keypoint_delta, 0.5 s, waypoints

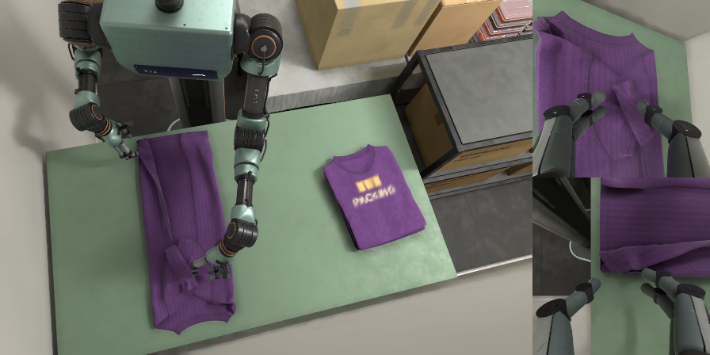R -376 1300 562, 31 95 5, 28 -4 -96, 56, tips 0 -37 146, 12 36 147, -12 35 147. L -99 1287 123, -50 77 -40, -83 -55 -2, 42, tips 0 30 145, 12 -29 147, -12 -29 147. Base. Camera 1364, 7 94 33, 100 -8 0

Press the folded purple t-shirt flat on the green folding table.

R498501495497502502495501492t500500500i500501500m500500500 L500500500500500501500500501t500500500i500500500m500500500 B500500500
